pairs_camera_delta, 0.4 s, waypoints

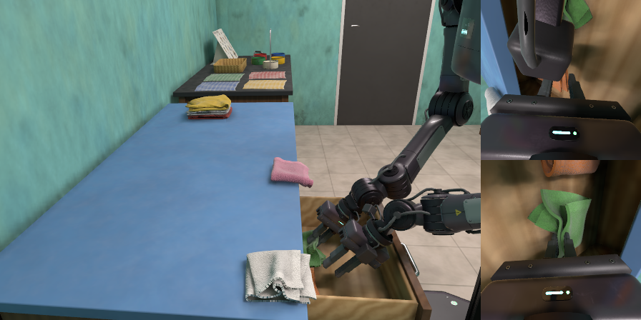R 211 234 1026, -60 70 40, -79 -59 -16, 11. L 227 262 866, -62 68 39, 77 61 17, 30. Base. Camera 1285, -4 -91 -41

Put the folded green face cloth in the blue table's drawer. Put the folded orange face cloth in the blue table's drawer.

R: position x=-11 y=+1 z=+1 rotation rx=-0.1 ry=-0.2 rz=+0.6 grip=-6 | L: position x=+0 y=+1 z=+0 rotation rx=+0.2 ry=-0.4 rz=+0.8 | base forward=-1 left=+0 turn_left=+0.0
